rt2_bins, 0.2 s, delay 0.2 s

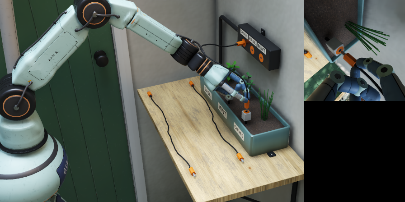R 709 8 176, 71 -41 -58, 47 -34 82, 17, tips 0 28 100, 10 7 149, -8 6 148. Camera 402 -1213 985, 0 84 -54, 99 -6 -8

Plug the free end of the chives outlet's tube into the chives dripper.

0 128 128 125 128 128 128 250 128 128 128 128 128 128 128 128 128
